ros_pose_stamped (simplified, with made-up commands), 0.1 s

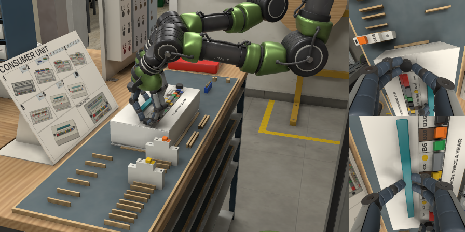R 565 143 986, -1 0 -100, -100 9 1, 9, tips 0 -11 143, 12 15 146, -12 15 146. L 531 296 989, 0 0 -100, 94 -35 0, 17, tips 0 18 146, 12 -17 147, -12 -17 146. Base. Camera 214 1382 1509, 20 -89 -41, -97 -22 1
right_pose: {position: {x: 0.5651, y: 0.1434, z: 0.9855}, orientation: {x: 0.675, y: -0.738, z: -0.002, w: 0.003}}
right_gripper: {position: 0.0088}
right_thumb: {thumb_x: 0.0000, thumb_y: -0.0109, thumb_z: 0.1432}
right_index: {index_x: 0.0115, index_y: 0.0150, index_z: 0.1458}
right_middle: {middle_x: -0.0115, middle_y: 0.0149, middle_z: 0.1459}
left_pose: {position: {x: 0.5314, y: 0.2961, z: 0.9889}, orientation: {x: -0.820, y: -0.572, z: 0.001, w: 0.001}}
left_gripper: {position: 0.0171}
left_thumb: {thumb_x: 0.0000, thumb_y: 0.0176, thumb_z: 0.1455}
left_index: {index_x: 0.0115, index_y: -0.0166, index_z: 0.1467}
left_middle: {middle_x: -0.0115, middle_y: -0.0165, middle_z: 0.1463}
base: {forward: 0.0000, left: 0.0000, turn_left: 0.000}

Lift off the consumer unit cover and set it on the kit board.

right_pose: {position: {x: 0.5666, y: 0.1434, z: 0.9934}, orientation: {x: 0.675, y: -0.738, z: 0.000, w: 0.001}}
right_gripper: {position: 0.0000}
right_thumb: {thumb_x: 0.0000, thumb_y: 0.0247, thumb_z: 0.1160}
right_index: {index_x: 0.0115, index_y: -0.0178, index_z: 0.1275}
right_middle: {middle_x: -0.0115, middle_y: -0.0200, middle_z: 0.1265}
left_pose: {position: {x: 0.5313, y: 0.2964, z: 0.9954}, orientation: {x: -0.820, y: -0.572, z: 0.001, w: 0.001}}
left_gripper: {position: 0.0016}
left_thumb: {thumb_x: 0.0000, thumb_y: 0.0082, thumb_z: 0.1424}
left_index: {index_x: 0.0115, index_y: -0.0113, index_z: 0.1450}
left_middle: {middle_x: -0.0115, middle_y: -0.0102, middle_z: 0.1443}
base: {forward: 0.0000, left: 0.0001, turn_left: 0.000}
